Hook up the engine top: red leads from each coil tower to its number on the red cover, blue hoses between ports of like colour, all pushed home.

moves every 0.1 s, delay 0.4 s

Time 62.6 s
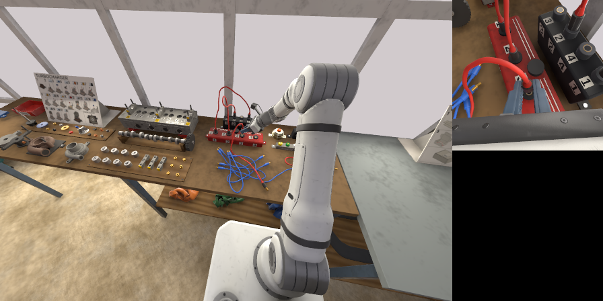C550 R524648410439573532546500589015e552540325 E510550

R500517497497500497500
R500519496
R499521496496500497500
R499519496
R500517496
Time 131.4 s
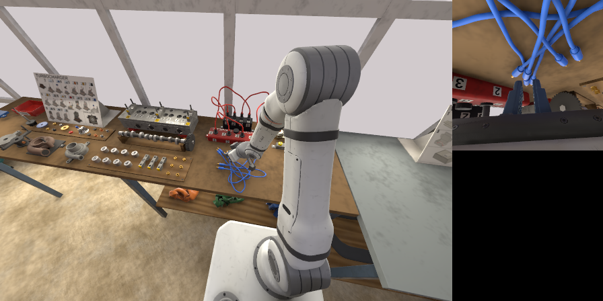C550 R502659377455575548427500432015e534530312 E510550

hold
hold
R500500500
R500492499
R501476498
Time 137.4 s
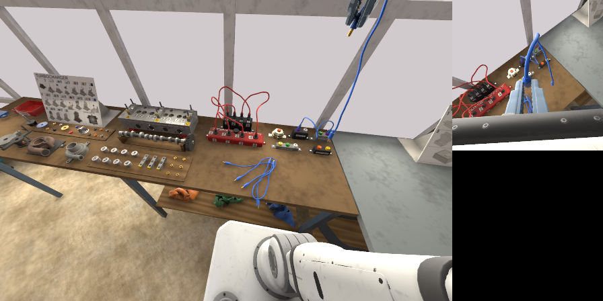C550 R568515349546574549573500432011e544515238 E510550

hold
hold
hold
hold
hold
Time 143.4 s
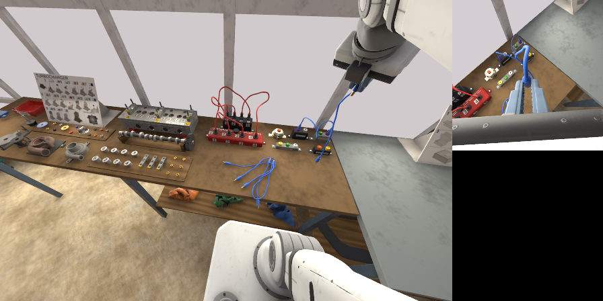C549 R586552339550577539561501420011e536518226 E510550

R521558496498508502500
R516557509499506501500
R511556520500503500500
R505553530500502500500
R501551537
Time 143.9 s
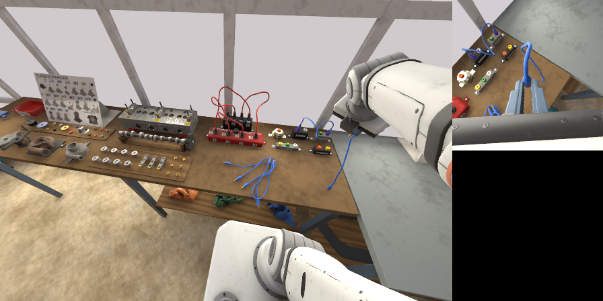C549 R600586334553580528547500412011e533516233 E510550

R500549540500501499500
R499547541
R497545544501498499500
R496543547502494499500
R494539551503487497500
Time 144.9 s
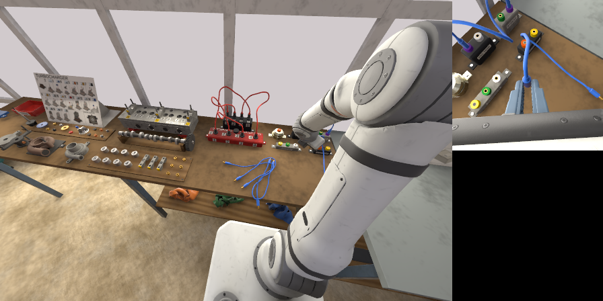C549 R600635375551578536558500418011e553520293 E510550

R503511514
R501503505
hold
hold
R499502499502500498500
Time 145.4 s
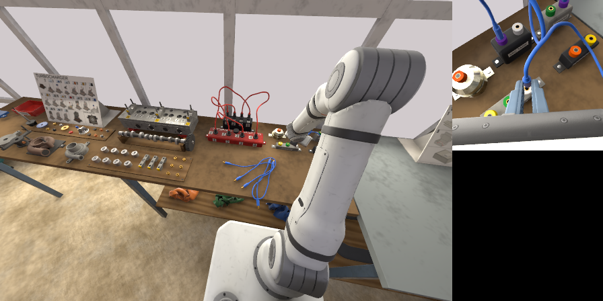C550 R599649392545575548573500432011e558530310 E510550

R497505497503500497500
R496507498502500497500
R498509499
R500509499500500500500
R500507499
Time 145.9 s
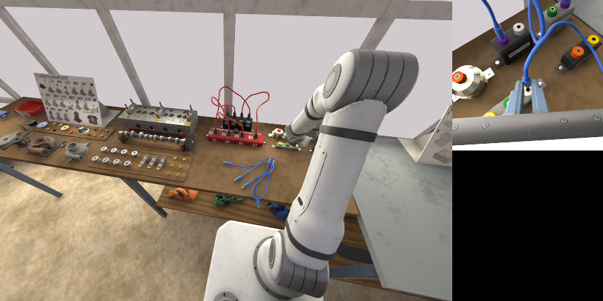C549 R598650392547572550573500432011e558530311 E510550

hold
R500505499
hold
hold
R500505499498500501500
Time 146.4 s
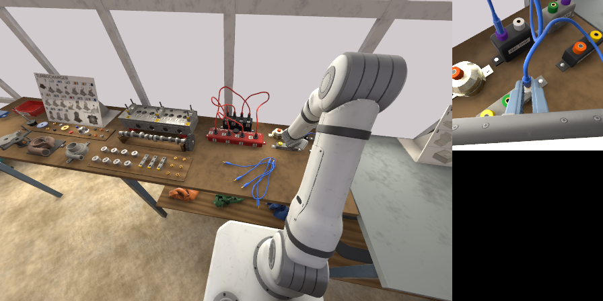C549 R598653392548571551573500432011e558532314 E510550

R500507499498500502500
R500511499496500503500
R500514498495500504500
R500517498494500504500
R500519497494500504500
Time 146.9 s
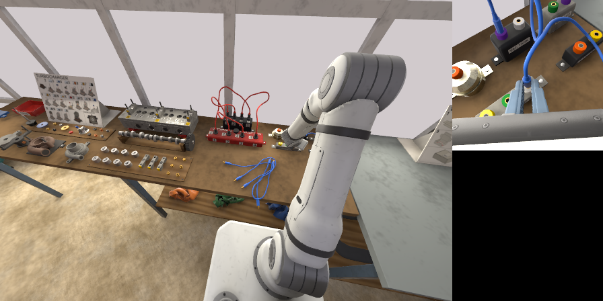C549 R598653392548571551573500432011e558532314 E510550

R500519497498500501500
R499518497501500499500
R500517497498500501500
R500515498494500505500
R501506500495500504500
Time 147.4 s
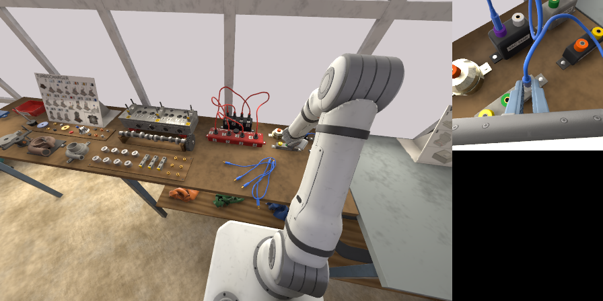C549 R598655392547573550573499432011e559533316 E510550

R501497501499500501500
R501495501
hold
hold
R501495501502500499512
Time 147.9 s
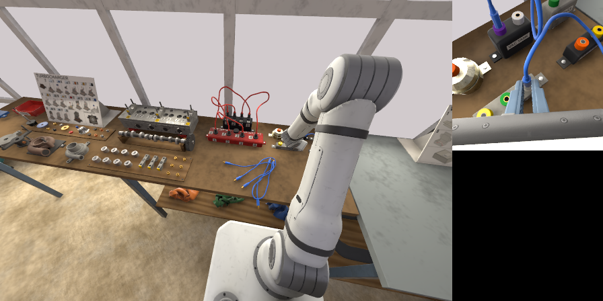C550 R598655391547573550573499432011e558533314 E510550

hold
hold
R499499500500500499500
R498498499
R492487492
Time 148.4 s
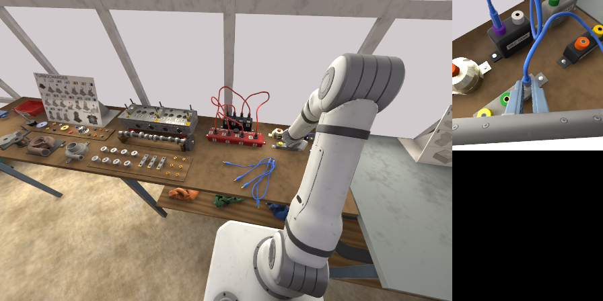C549 R598654392547573550573500432023e558533314 E510550

R487475484499499498503
R489472481493496489500
R495477481486493480500
R502484482478491475500
R507488481473492474500
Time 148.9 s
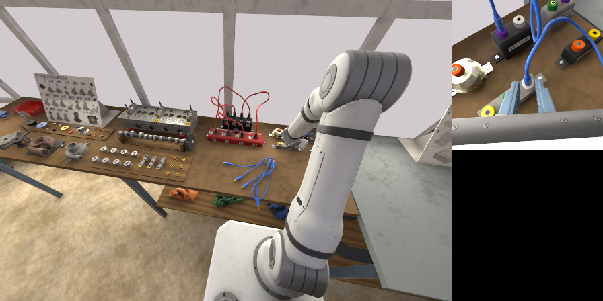C549 R595648388548572550574498432026e555528309 E510550

R510492481468495477500
R512495481465498481500
R513497481462501487500
R514499480461503492500
R512501481460504499500
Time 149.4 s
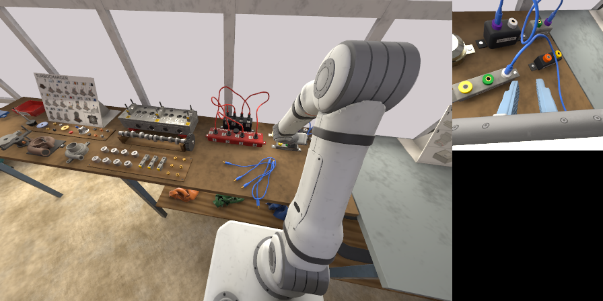C549 R596640378571564530569444455026e549527307 E510550

R511501481461506506500
R510502481463507513500
R508503482466507518500
R506504484469507524500
R504505485473506529500
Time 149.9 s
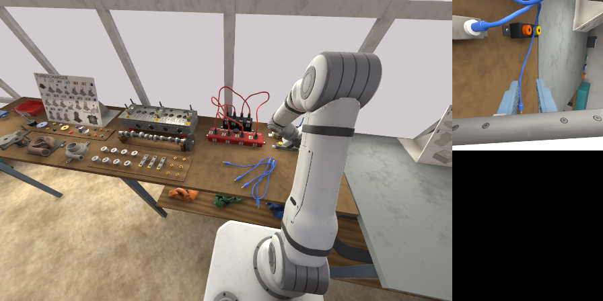C550 R604639367575562476565424508026e551534317 E510550

R503506486477505533500
R501506487482505533500
R501508488488504526500
R502510489493502518500
R501507493497501509500
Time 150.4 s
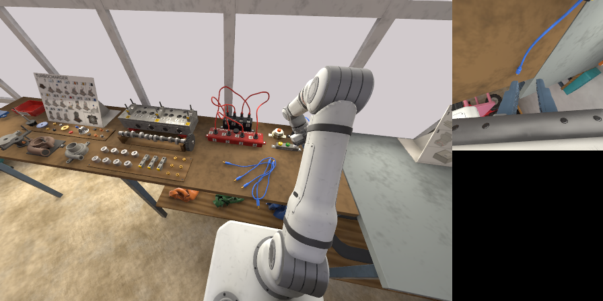C549 R606641359541567439591469528026e563543326 E510550

R501503498
hold
hold
R506507488501505500494
R513515474503510500500
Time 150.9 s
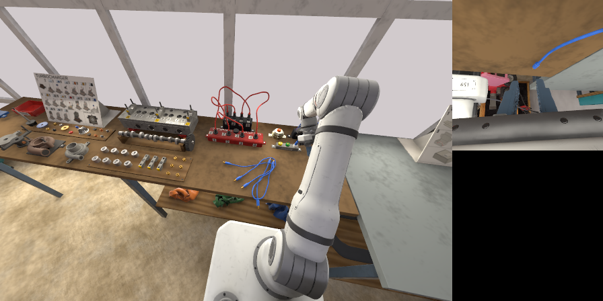C550 R607645355519568429597500526026e570548328 E510550

R520522464505514500500
R522525460506516501500
R520527462506516501500
R517526467505513500500
R509524477503507500500
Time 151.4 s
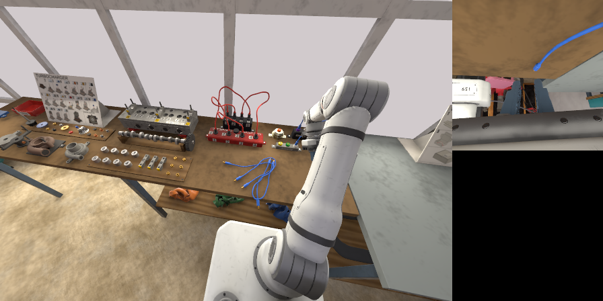C549 R612651346510570430599499513020e576547325 E510550

R503521487
R500513495
R500505498500500500480
hold
hold
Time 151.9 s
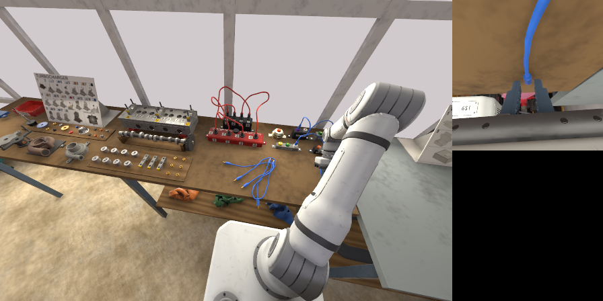C549 R619664331496575434600500494020e587549320 E510550

hold
R499498500501500500500
R499484503504498500500
R500467508509496500500
R501456518518492500500
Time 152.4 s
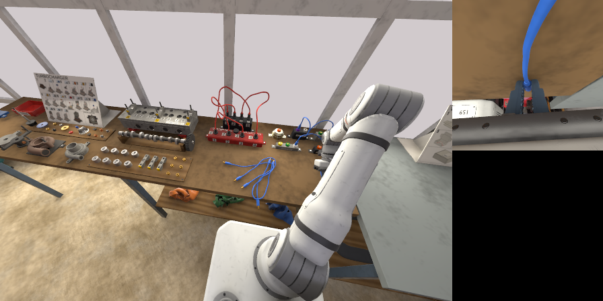C549 R619666331496575434600500494011e588550320 E510550

R503452529526488501500
R502451536530486503500
R501452538531486504500
R501454543531486506500
R500459549531486507500
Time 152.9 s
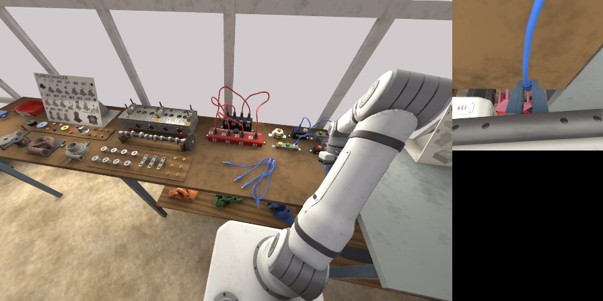C549 R620646340503592461600500509011e579534307 E510550

R499472557530486509500
R499485563530486511500
R499493567529486513500
R498497567529486514500
R497498567528487515500
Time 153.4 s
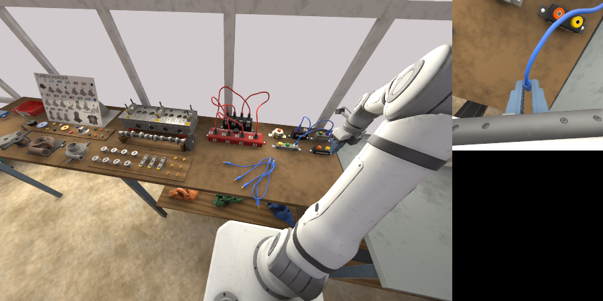C549 R620626363496599511595500532011e571524292 E510550

R498498566524488515500
R499501564515492510500
R500508560
R499523541
R499538520
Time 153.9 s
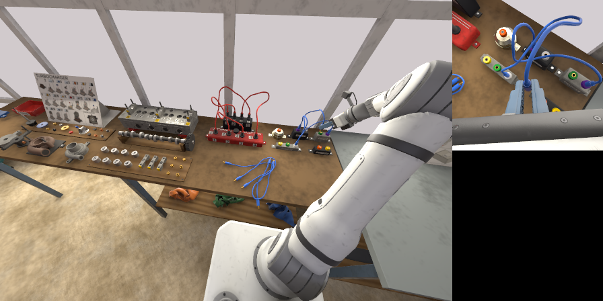C549 R619623402464577553583500556011e585535305 E510550

R500541505
R498534500
R498519499500500500500
hold
R500500499
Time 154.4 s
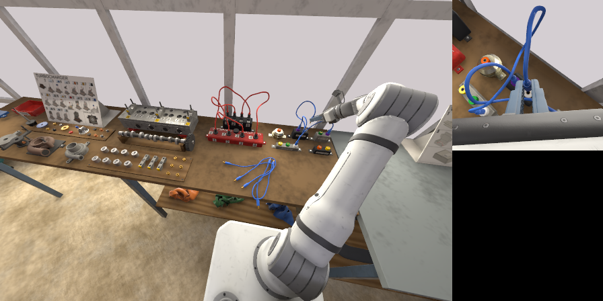C550 R619637416462575555582500557011e591550318 E510550

hold
hold
R499503499502500501500
R498506498503500501500
R499508499502500501500
R499508500
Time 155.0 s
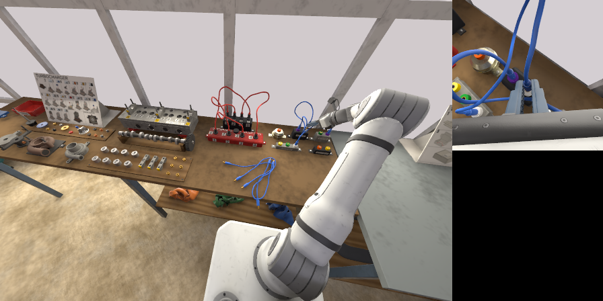C550 R619640416462575554582500557011e592552319 E510550

R499509499
R499508498
hold
hold
hold
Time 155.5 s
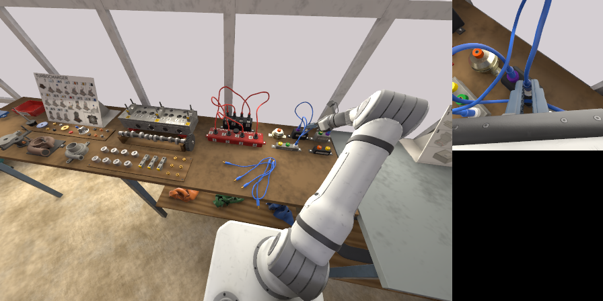C549 R618644416461572557582499557011e593553320 E510550

R499507498
R499509498497500500500
R498514498495500499500
R498518497493500498500
R497519497493499498500
R497522496493499498500
R498522496497499501500
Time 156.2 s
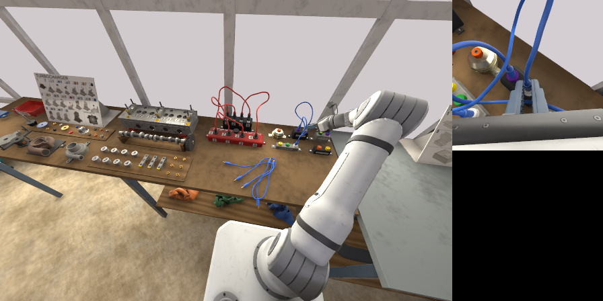C549 R618645416461572557582499557011e593553320 E510550

R498520496501499504500
R497519496497499502500
R497518497493500498500
R499508498495500498500
R500498499498499500500
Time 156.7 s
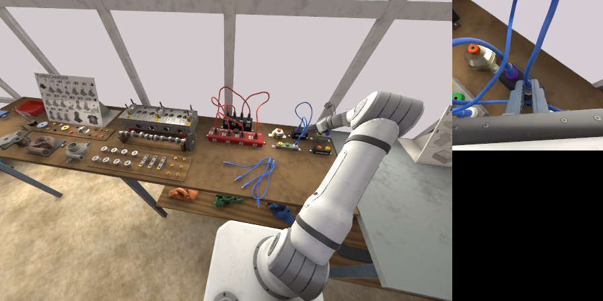C549 R619647416462573557582499557011e594555321 E510550

R500496499499499501500
hold
R500496499501500500500
hold
hold
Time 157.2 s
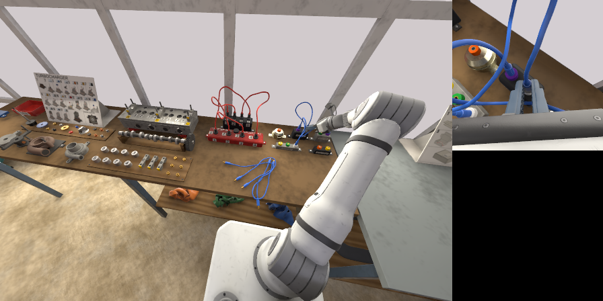C550 R618646416461573556582500557011e593554320 E510550

R500496499500500500512
hold
hold
hold
R501500498
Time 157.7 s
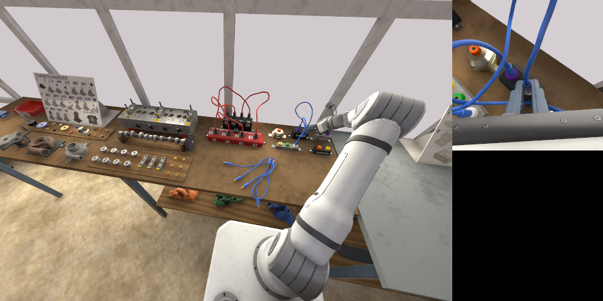C550 R618647416461573556582500557011e593554320 E510550

R507488490
R514473481501500500503
R520462472
R523459467
R528466460
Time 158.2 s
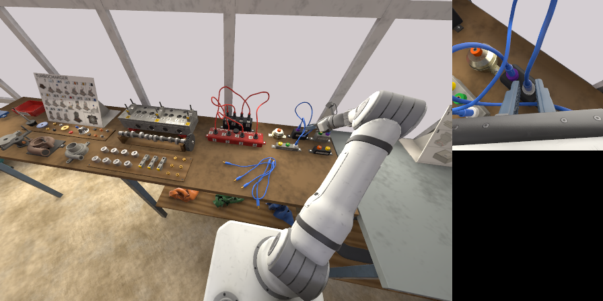C550 R619645415461573556582500557023e593552318 E510550

R532476455499500500500
R535489451494502497500
R531498449490505494500
R508502449488507493500
R483503452487507492500
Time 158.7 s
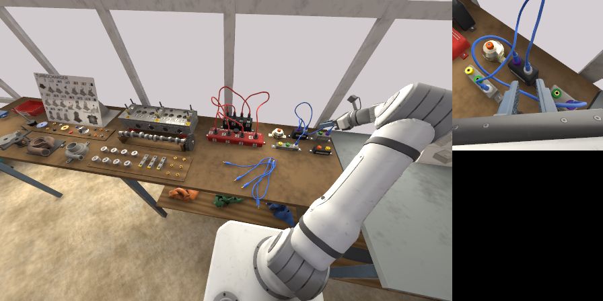C549 R631626398462573557582499557026e595542304 E510550

R461502460486506492500
R449502469486506493500
R444503472486507493500
R444502472486507493500
R444501471486506494500
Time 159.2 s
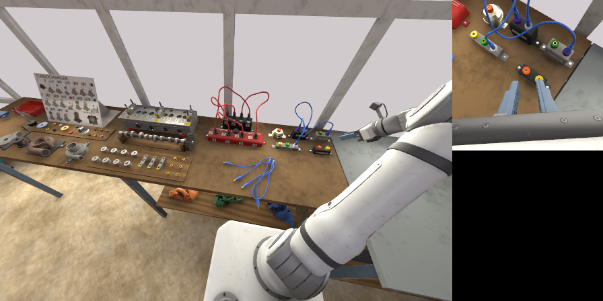C549 R635625371476586545588499548026e584529292 E510550

R445501472485506495500
R445501472485507495500
R445500471486507495500
R445500471486506496500
R445500471485506497500
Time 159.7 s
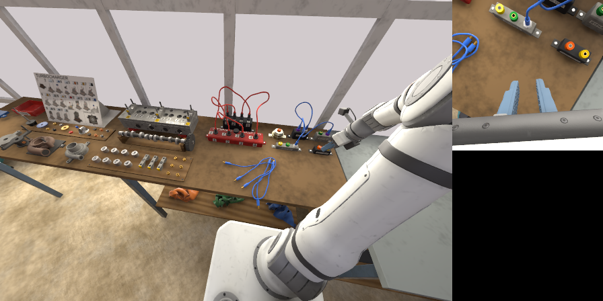C549 R606626356491597524593499537026e561517280 E510550

R444500472485507497500
R444501472485507497500
R445507472485507498500
R448517473485507498500
R454530477485507498500
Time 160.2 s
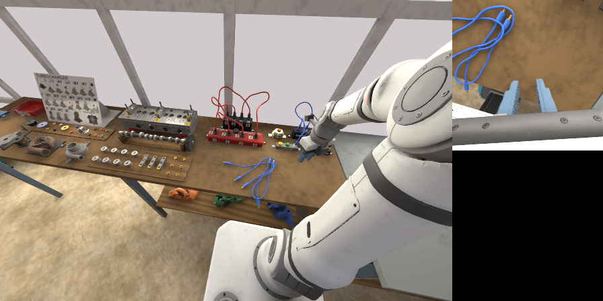C549 R576627340501600499597499525026e548514269 E510550

R460541480485507499500
R465548481485507500500
R468548482486507500500
R476542484489505500500
R486533487492503501500
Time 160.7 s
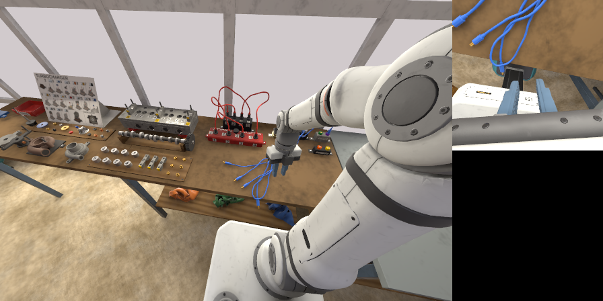C549 R549636327505596472599498512026e544515279 E510550

R494519492496502501500
hold
hold
hold
R500508488500502500494
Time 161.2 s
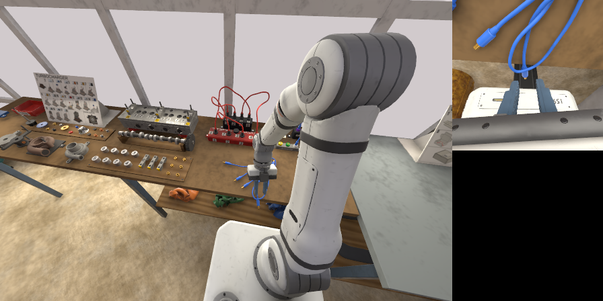C550 R537658318502588452600500503026e539524302 E510550

R499516476499504500500
R499520482
R500520495
R500514501
R500506501500500500480
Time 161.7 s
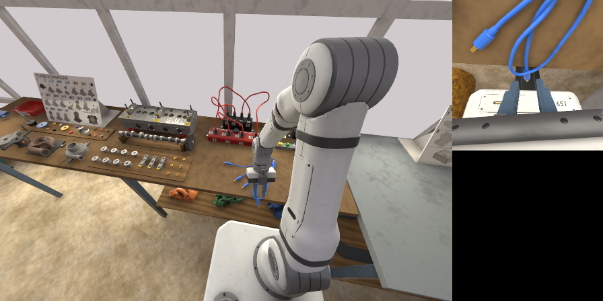C550 R536661314501588452600500501025e539525304 E510550

hold
hold
hold
R499497500
R493483502
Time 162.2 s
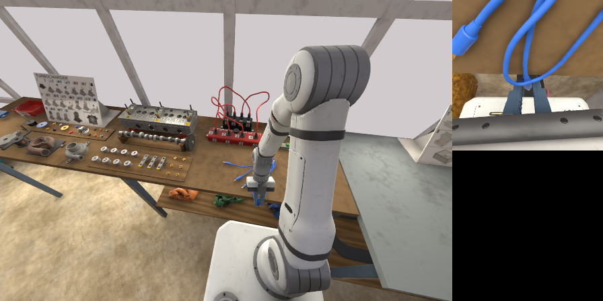C549 R536668312500587451600500500012e539528310 E510550

R485468503
R474458505
R468453507
R473448510500500501500
R484445511502499501500
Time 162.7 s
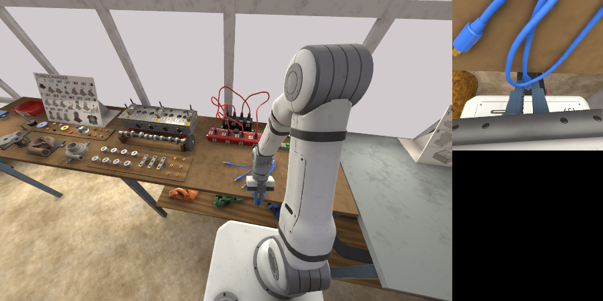C550 R533661312500588452600500500011e538524303 E510550

R503445513507496502500
R519448516511492502500
R530450516513491502500
R535451516513492501500
R536452516512492501500
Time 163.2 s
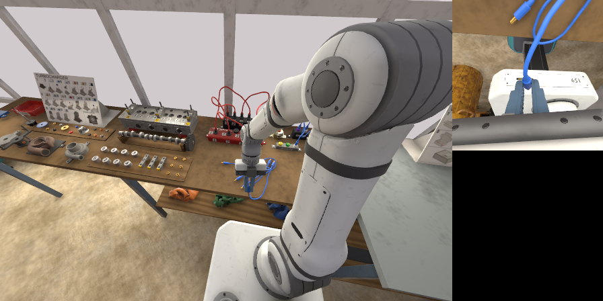C550 R522636317500589455600501501011e538515278 E510550

R536452516512492501500
R539454516512492501500
R542457514513492501500
R546463512514491504500
R550468510515490506500
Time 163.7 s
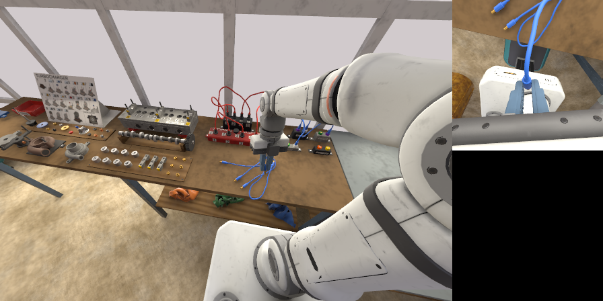C549 R541606326502598479598502518011e543513253 E510550

R554474508516490507500
R556479506516490508500
R558482506516490508500
R558482506516490507500
R558482505516490507500
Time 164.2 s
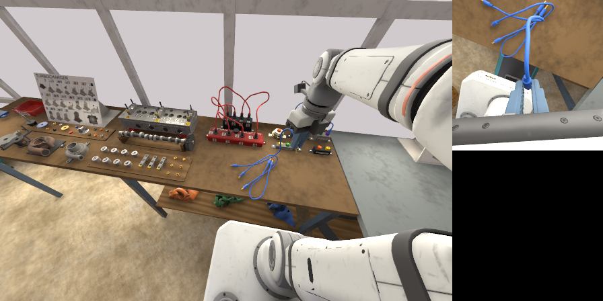C549 R563588332496600502594503533011e538514243 E510550

R558481504516490508500
R557481505516490508500
R553482505515490507500
R543485503512492506500
R532489501509495505500
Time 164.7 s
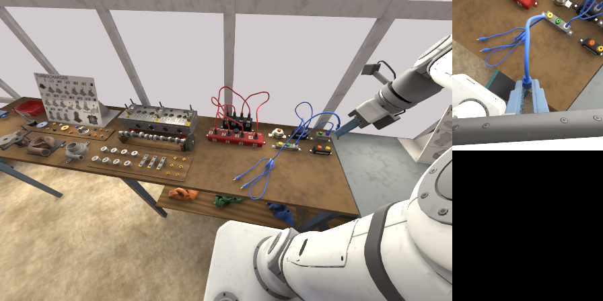C549 R594577334478593529585504552011e542513255 E510550

R517494501505497502500
hold
hold
hold
hold
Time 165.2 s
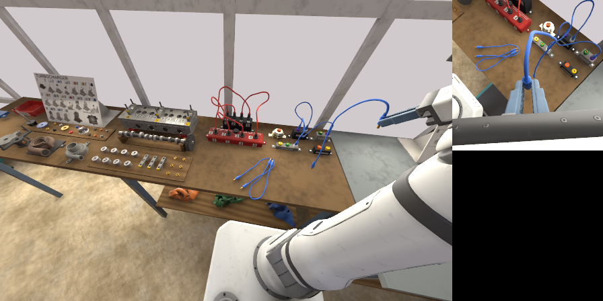C549 R617569335463582544577501564011e558514265 E510550

hold
hold
hold
hold
hold
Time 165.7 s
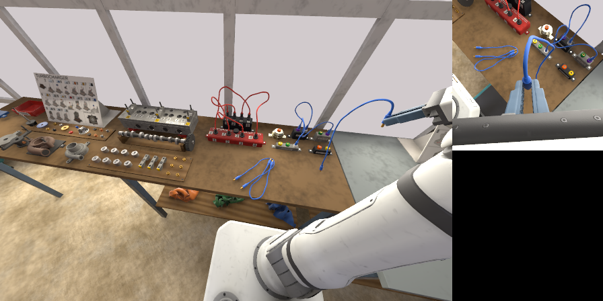C549 R617569336463582544576500565011e558514265 E510550

hold
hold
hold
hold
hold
